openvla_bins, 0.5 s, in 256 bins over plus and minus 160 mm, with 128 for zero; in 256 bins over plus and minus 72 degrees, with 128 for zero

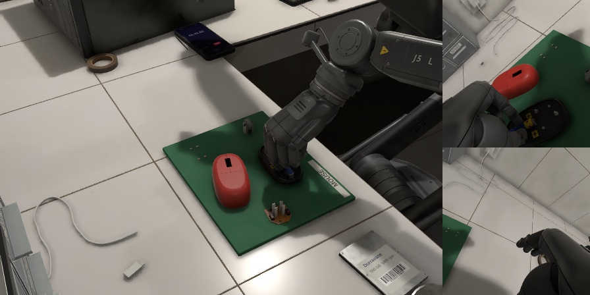R 19 -281 850, 4 76 65, -96 22 -19, 96, tips 15 -12 123, 21 106 124, 4 106 125, -13 107 122, -28 104 102. L 109 25 807, 4 76 65, 91 -29 29, 0, tips 15 -38 124, 16 -57 125, 7 -44 68, -10 -40 60, -21 -40 54. Camera 1339, -4 -76 -65

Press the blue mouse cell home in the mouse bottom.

128 128 128 128 128 128 255 128 128 128 128 128 128 128 128 128 128 128 128 128 128 128 128 130 130 128 128 128 0 127 137 131 127 119 131 128 128 128 128 128 128 128 128 127
